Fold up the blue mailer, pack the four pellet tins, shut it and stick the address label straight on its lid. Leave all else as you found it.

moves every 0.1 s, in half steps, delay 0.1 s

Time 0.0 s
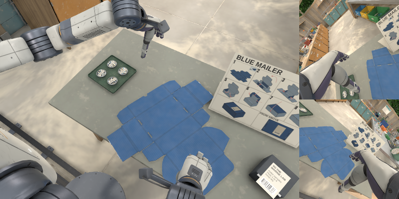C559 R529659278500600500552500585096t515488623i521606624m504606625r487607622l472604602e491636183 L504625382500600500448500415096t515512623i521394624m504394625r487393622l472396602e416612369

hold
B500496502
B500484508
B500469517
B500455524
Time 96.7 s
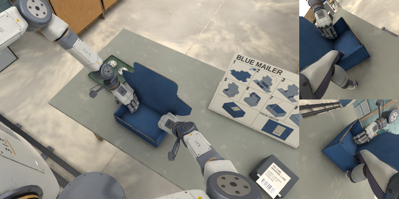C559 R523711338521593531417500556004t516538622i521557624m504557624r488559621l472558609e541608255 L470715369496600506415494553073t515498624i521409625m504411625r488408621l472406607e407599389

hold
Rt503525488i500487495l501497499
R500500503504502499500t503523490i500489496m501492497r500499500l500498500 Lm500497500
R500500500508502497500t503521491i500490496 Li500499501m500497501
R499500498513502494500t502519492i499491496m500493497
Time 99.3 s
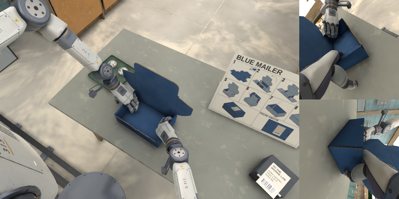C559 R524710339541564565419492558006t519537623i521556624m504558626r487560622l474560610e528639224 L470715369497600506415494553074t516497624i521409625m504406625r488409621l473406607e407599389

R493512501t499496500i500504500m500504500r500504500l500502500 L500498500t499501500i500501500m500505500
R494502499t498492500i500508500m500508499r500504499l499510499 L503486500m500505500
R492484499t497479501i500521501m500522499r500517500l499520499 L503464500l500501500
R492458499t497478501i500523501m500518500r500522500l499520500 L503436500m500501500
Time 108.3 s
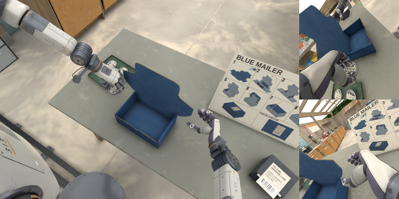C559 R549686338432537563568500574060t515509624i521584625m504584625r487585621l473587609e537624229 L459693380501600508405499531048t515483624i521420625m504422625r488426621l473425609e374593395

L579490433500514500500e540574489
L597490429500516500500t502481497m501506499e567570485
L604496431499516498500e588556482
L608498433499516498500e601536479
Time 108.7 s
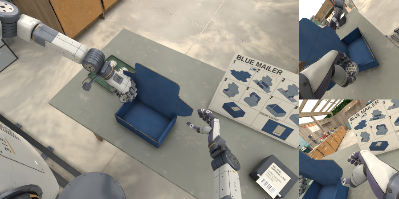C559 R549686339432537563568500574060t515509624i521584625m504584625r487585621l473587609e537624229 L474691367502600508408498539048t515484624i521420625m504422625r488426621l473425609e380608393

L607500439500516497500e610520475
L602500442502514499500e606514470
L589500448500512500500e594512467
L570498460500510500500e571508470
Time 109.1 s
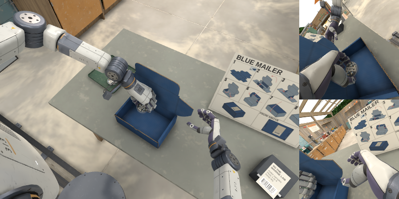C559 R549686339432537563568500574060t515509624i521584625m504584625r487585621l473587609e537625229 L496691354503600508413499549048t515484624i521420625m504422625r488426621l473425609e401614388

L546500474500508497500e547506479
L523500487
hold
L503498500
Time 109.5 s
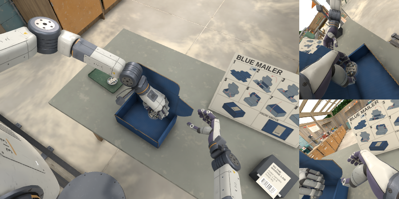C559 R549686338432537563568500574060t515509624i521584625m504584625r487585621l473587609e537625229 L507691348504600508416499554048t515484624i521420625m504422625r488426621l473425609e412616383

hold
hold
L501536502
L501570504500502500500
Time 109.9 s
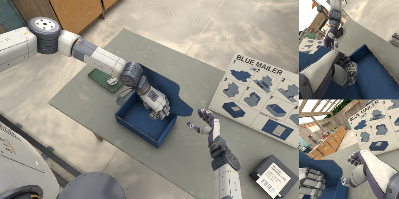C559 R549686338432537563568500574060t515509624i521584625m504584625r487585621l473587609e537625229 L507691348504600508416500554048t515484624i521420625m504422625r488426621l473425609e413616383

L500590503
L501586504t503480496i499513498
L501574502
L500558503
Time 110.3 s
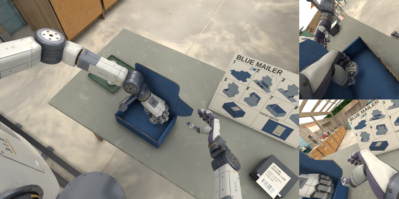C559 R549686339432537563568500574060t515509624i521584625m504584625r487585621l473587609e538625229 L507707348504600507416499555048t515483624i521420625m504422625r488426621l473425609e414625378

L500544500
L498532501
L501516502
hold
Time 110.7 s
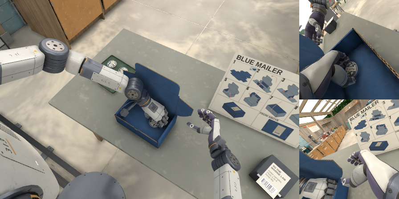C559 R549686338432537563568500574060t515509624i521584625m504584625r487585621l473587609e537625229 L508716349505600507416500555048t516484624i521420625m504422625r488426621l473425609e415631374

hold
hold
L501502502500500500500
Lt500480496i499512499m500505499
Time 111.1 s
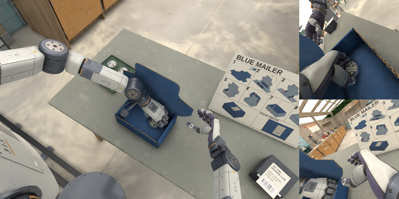C559 R549686338432537563568500574060t515509624i521584625m504584625r487585621l473587609e537625229 L508716349505600507416500555048t516484624i521421625m504423625r488426621l473425609e415631374

hold
hold
hold
L500500500
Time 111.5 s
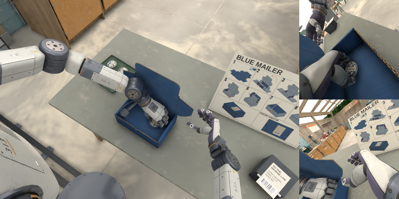C559 R549686338432537563568500574060t515509624i521584625m504584625r487585621l473587609e538625229 L508716349505600507416500555048t516484624i521420625m504422625r488426621l473425609e415631374

hold
hold
hold
Lt500485498i499510499m501504499
L498506501t500495500i500503500m500502500
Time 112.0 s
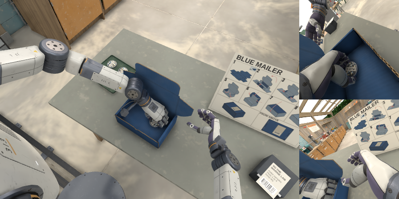C559 R549686338432537563568500574060t515509624i521584625m504584625r487585621l473587609e538625229 L508716349505600507416500555048t515484624i521420625m504422625r488426621l473425609e415631374

L498510501501500502500t500501500i500499500m500499500r500499500l500499500
Lt500503500i500497500m500497500r500496500l500496500
L497510500t500504500i500494500m500495500r500494500l500494500
L497510500500500503500t500512500i500487500m500489500r500486500l500485499
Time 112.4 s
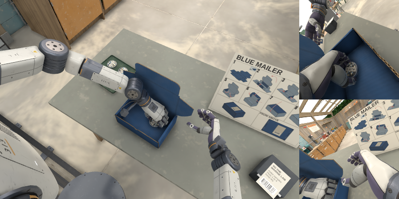C559 R549686338432537563568500574060t515509624i521584625m504584625r487585621l473587609e537625229 L508716349505600508416500555052t515487624i521419625m504420625r488424621l473422609e415631374

Lt501512500i501485500m500492500r500487500
Lt501511500i501484500
Lt500502500i501488499l500498500
Lt500498500i501492499
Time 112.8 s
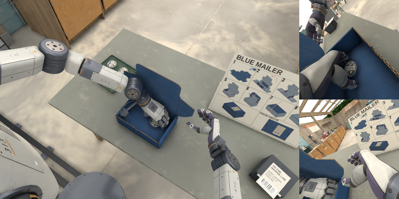C559 R549686338432537563568500574060t515509624i521584625m504584625r487585621l473587609e537625229 L507716349505600507416500555076t515499624i521406625m504411625r488410621l473409608e415631374

L500508500i500502500
Lt500496500i500507501
Li500508501
Lt500496501i500504501
Lt500489500i500508501m500502500
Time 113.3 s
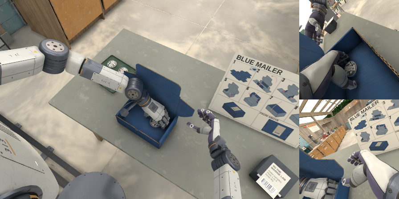C559 R549686338432537563568500574060t515509624i521584625m504584625r487585621l473587609e537625229 L508716349505600507416500555075t515498624i521404625m504412625r488410621l473409608e415631374

Lt500483500i500511501m500503500
Lt501483500
Lt501490500i500509501m500501500
Lt501498500i500507500m500499500
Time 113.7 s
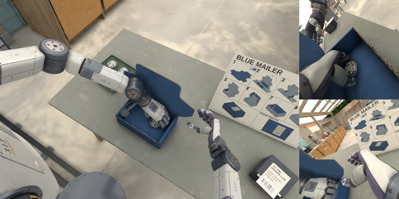C559 R549686338432537563568500574060t515509624i521584625m504584625r487585621l473587609e537625229 L508716349505600507416500555059t515486625i521409626m504415625r488410621l473409608e415631374

Lt500503500i500505500m500498500
L497506500t500505500i500503500
L496494501t500506500m500498500
L497476502t500506500i500501500
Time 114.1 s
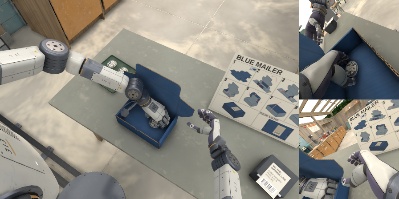C559 R549686338432537563568500574060t515509624i521584625m504584625r487585621l473587609e537625229 L508716349504600507416500555061t515488625i521412625m504413625r488410621l473409608e415631374

L500442500t500507500i500499500m500498500
L500416497i500498500
L495402497
L486402498500498500500
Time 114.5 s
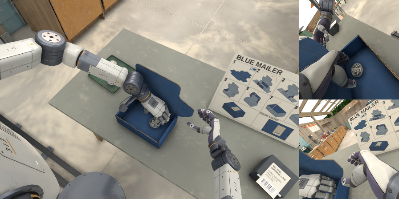C559 R549686338432537563568500574060t515509624i521584625m504584625r487585621l473587609e538625229 L507703348504600508416499555069t515495625i521411626m504411625r488410621l473409608e414625378

L455432510500492500500
L419468523500486500500
L394492530498482501500e384518530
L385498532498482501500e357564506
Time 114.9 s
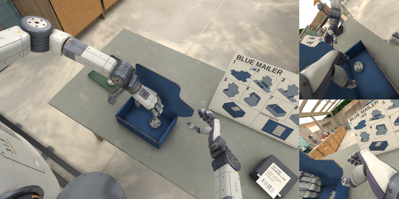C559 R549686338432537563568500574060t515509624i521584625m504584625r487585621l473587609e537625229 L496691351504600508413499549070t515496625i521411626m504411625r488410621l473409608e404617386

L380504536498480501500e345582484
L383504539501480502500e351566472
L392508547501480502500e367546467
L406512556501480502500e386530465
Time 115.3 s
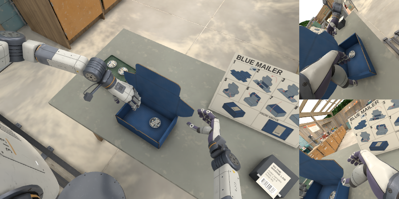C559 R549686339432537563568500574060t515509624i521584625m504584625r487585621l473587609e538625229 L472691359503600508407499536070t515496625i521411626m504411625r488410621l473409608e374630385

L426520574500478500500e410524464
L447526588500480500500e438514473
L462534604500480500500
L473538611501480502500
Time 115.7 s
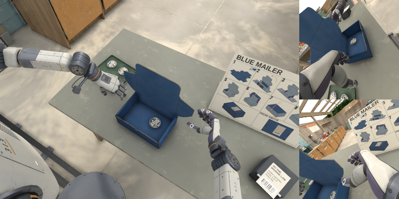C559 R549686338432537563568500574060t515509624i521584625m504584625r487585621l473587609e537625229 L458695375502600509403500522070t515496625i521411626m504411625r488410621l473409608e354635378

L476538615501480502500
L477536613500480500500
L479532603500482500500
L481530589502484499500
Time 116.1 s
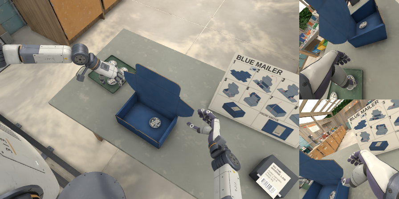C559 R549686338432537563568500574060t515509624i521584625m504584625r487585621l473587609e537625229 L453703398500600508400499508070t515496625i521411626m504411625r488410621l473409608e353634378

L487522561502488499500
L493514539
L498504517501496502500
hold
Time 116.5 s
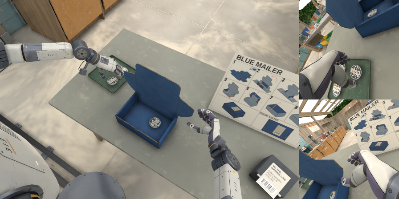C559 R549686339432537563568500574060t515509624i521584625m504584625r487585621l473587609e537625229 L451707410500600509400500501070t515496625i521411626m504411625r488410621l473409608e355634379

L500500500
hold
hold
L499520498
L499540498
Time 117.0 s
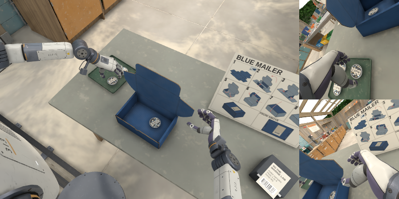C559 R549686338432537563568500574060t515509624i521584625m504584625r487585621l473587609e537625229 L451707410499600509400499500070t515496625i521411626m504411625r488410621l473409608e355634379

L497548500
L500538500e512510496
L500524500
L500508500
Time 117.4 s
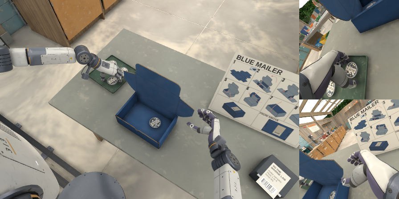C559 R549686339432537563568500574060t515509624i521584625m504584625r487585621l473587609e537625229 L451715410499600509400499500070t515496625i521411626m504411625r488410621l473409608e357637377

hold
hold
hold
Lt500489500i500511500m500512500r500512500l500514501
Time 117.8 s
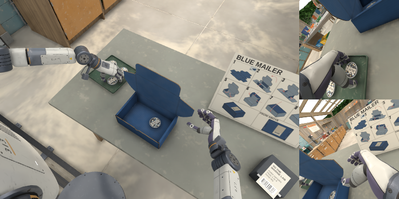C559 R549686338432537563568500574060t515509624i521584625m504584625r487585621l473587609e537625229 L450715410500600509400500500070t515496625i521411625m504411625r488410621l473409608e357637377

hold
Lt500490500i500511500m500512500r500512500l500511500
Lt500497500i500510500m500505500r500505500
Lt500503500i500505500m500499500r500503500
